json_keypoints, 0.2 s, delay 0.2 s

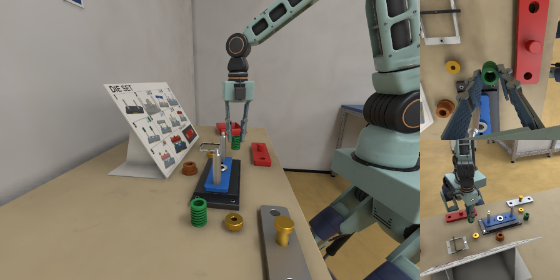R 431 -154 86, 0 0 -100, -100 3 0, 30. Base. Camera 565 467 272, -7 -95 -30, -100 7 -1
{"arm": {"points": [430.7, -153.7, 206.0, 455.8, -155.0, 86.0, 405.7, -153.6, 85.9]}, "base": [0.0, 0.0, 0.000]}

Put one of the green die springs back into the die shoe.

{"arm": {"points": [449.5, -125.8, 283.9, 457.1, -120.2, 163.9, 441.8, -132.9, 164.0]}}
